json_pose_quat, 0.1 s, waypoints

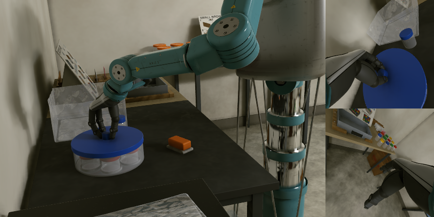R 356 -466 942, 0 0 -100, 100 0 0, 96, tips 15 -12 123, 21 106 124, 4 106 125. L 354 516 885, 0 0 -100, -100 -5 0, 18, tips 16 -29 124, 25 -62 125, 7 -63 125. Base. Camera -341 1220 1262, 55 -78 -31, -83 -56 -6
{"right": {"position": [0.356, -0.466, 0.942], "rotation": [0.000, 0.707, 0.707, -0.001], "gripper": 0.096, "thumb": [0.015, -0.012, 0.123], "index": [0.021, 0.106, 0.124], "middle": [0.004, 0.106, 0.125]}, "left": {"position": [0.354, 0.516, 0.885], "rotation": [0.000, 0.726, -0.688, -0.001], "gripper": 0.018, "thumb": [0.016, -0.029, 0.124], "index": [0.025, -0.062, 0.125], "middle": [0.007, -0.063, 0.125]}, "base": [0.000, 0.000, 0.000]}

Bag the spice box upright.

{"left": {"position": [0.376, 0.501, 0.959], "rotation": [0.001, 0.725, -0.688, -0.001], "gripper": 0.004, "thumb": [0.019, -0.065, 0.107], "index": [0.021, -0.042, 0.118], "middle": [0.005, -0.044, 0.116]}}
